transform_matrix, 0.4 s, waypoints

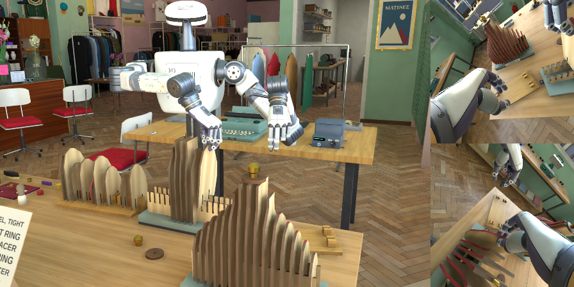R 521 233 301, -4 -10 -99, 5 99 -10, 2, tips 15 41 124, 22 59 126, 4 57 125, -10 40 67, -22 39 60. L 440 440 293, 0 0 -100, -98 -17 0, 23, tips 15 -28 124, 23 -66 126, 6 -66 125, -10 -40 66, -21 -39 59. Base. Camera 1703 600 637, -93 -27 -26, -28 96 -1
right matrix: -0.998 0.051 -0.035 0.521 0.055 0.993 -0.102 0.233 0.030 -0.104 -0.994 0.301; gripper: 0.002; thumb: 0.015 0.041 0.124; index: 0.022 0.059 0.126; middle: 0.004 0.057 0.125; ring: -0.010 0.040 0.067; little: -0.022 0.039 0.060
left matrix: 0.173 -0.985 -0.001 0.440 -0.985 -0.173 -0.002 0.440 0.001 0.001 -1.000 0.293; gripper: 0.023; thumb: 0.015 -0.028 0.124; index: 0.023 -0.066 0.126; middle: 0.006 -0.066 0.125; ring: -0.010 -0.040 0.066; little: -0.021 -0.039 0.059
base: 0.000 0.000 0.000

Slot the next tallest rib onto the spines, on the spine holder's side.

right matrix: -0.999 0.043 -0.033 0.521 0.046 0.995 -0.094 0.233 0.029 -0.095 -0.995 0.291; gripper: 0.000; thumb: 0.015 0.048 0.122; index: 0.021 0.056 0.124; middle: 0.004 0.054 0.123; little: -0.021 0.039 0.060
left matrix: 0.161 -0.987 -0.004 0.440 -0.987 -0.161 -0.007 0.440 0.006 0.005 -1.000 0.293; thumb: 0.015 -0.027 0.125; ring: -0.010 -0.040 0.067
